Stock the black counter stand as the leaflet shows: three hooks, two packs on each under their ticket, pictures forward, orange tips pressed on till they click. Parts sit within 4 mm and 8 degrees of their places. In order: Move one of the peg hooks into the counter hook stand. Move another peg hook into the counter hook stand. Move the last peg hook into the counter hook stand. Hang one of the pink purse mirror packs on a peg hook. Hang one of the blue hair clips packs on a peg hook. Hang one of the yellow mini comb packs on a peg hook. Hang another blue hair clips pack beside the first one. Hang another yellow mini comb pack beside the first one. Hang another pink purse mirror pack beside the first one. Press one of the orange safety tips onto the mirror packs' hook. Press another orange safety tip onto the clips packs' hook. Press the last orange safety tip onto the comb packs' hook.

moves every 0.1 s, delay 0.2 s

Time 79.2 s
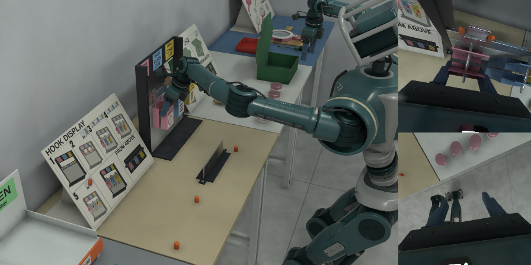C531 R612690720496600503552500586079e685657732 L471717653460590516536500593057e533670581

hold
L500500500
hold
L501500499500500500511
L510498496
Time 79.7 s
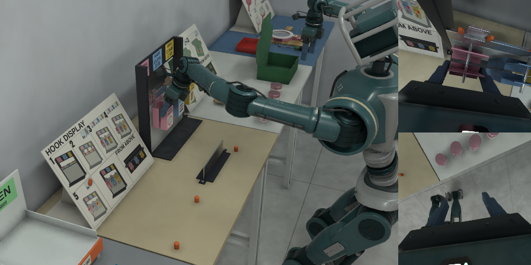C531 R612690720496600503552500586079e685657732 L471717653460590516536500593068e534670581

L520497490500499499460
L527495478499497498500
L528496464498494496500
L518505450498489493500
L507515439498485490500
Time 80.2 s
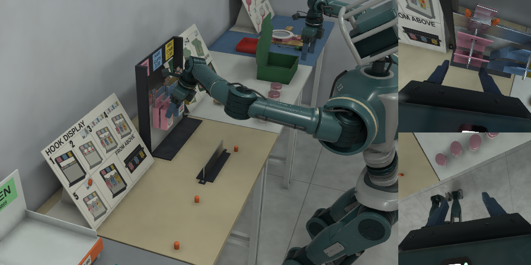C531 R612690720496600503552500586079e685657732 L480716646461591514533500594061e532666568

L502520434498484488500
L501521435498484488500
L501521435498483488500e506507461
L502520435499483488500e508507462
L502519437500483488500e510509463
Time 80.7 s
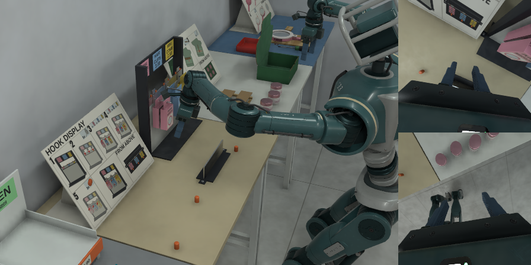C531 R612690720496600503552500586079e685657732 L483724614476597502507499600037e533670545

L502520436500483488500
L501519437501483489500
L501519438502484489500
L501519439503484489500
L501519439504484489500
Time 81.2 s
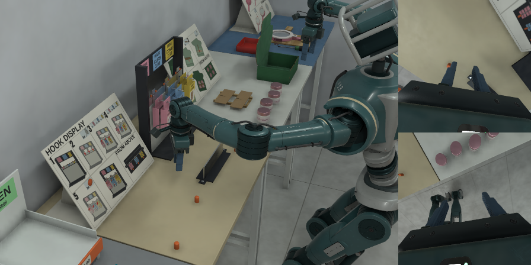C531 R612690720496600503552500586079e685657732 L484735579497600500475500597037e540676525

L501518438504483490500
L501518439504483490500
L501518439505484490500
L500518441506484491500
L500516446505485493500
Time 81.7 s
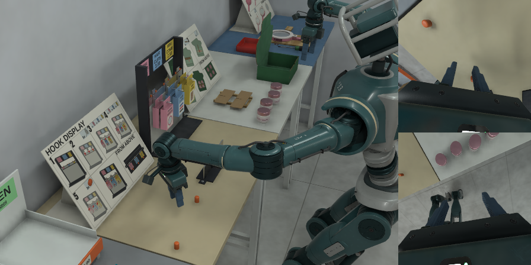C531 R612690720496600503552500586079e685657732 L485745546516598510446500584037e547681515

L500514455505488494500
L500510467504491495500
L499506479502494497500
L499503490
hold
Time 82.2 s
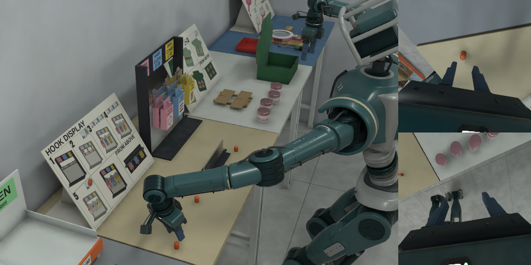C531 R612690720496600503552500586079e685657732 L485752522524594525429500570037e545686517

hold
hold
L502508503
L503516506
L502520505
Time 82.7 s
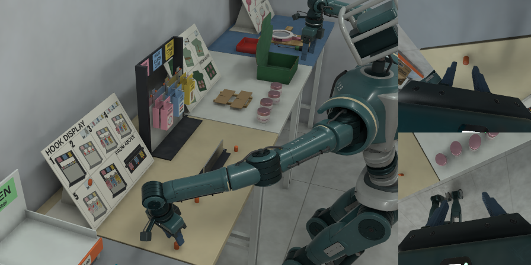C531 R612690720496600503552500586079e685657732 L485753521524594525428500569037e545686517

L500519502500500500470
L500512500
hold
hold
hold
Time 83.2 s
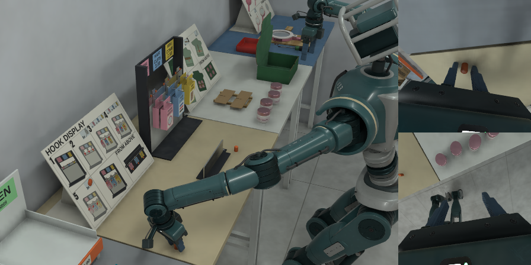C531 R612690720496600503552500586079e685657732 L486761522524594525428500569017e544689519

hold
L500498500
L500489501
L500480504499501501500e506485491
L500479516495504505500
